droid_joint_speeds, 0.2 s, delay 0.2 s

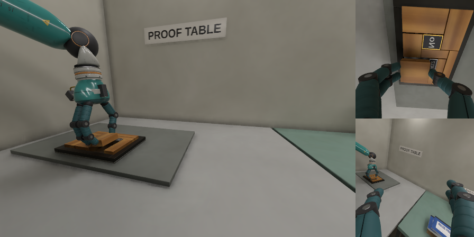R joints 17 62 36 131 116 -57 59, 355 -231 1268, 52 85 -7, 82 -47 33, 126, tips 0 -75 146, 12 74 147, -12 74 147. L joints 79 123 -91 124 -72 63 43, 267 467 964, 5 -12 -99, 86 50 -2, 55, tips 0 36 146, 12 -36 147, -12 -36 147. Torso joints 486. Base. Head 46 13. Camera 173 67 1094, 68 70 -23, 72 -70 0

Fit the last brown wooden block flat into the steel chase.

[0.00, 0.00, 0.00, 0.00, 0.00, 0.00, 0.00, 0.00, 0.000, 0.000, 0.000, 0.000, 0.000, 0.000, 0.000, 0.000, 0.000, -0.04, -0.03, -0.01, 0.01, -0.07, -0.02, 0.02, 0.68, 0.000, 0.000, 0.000, 0.000, 0.000, 0.000, 0.000, 0.000, 0.000, 0.000, 0.000, 0.000, 0.00, 0.00, 0.00]
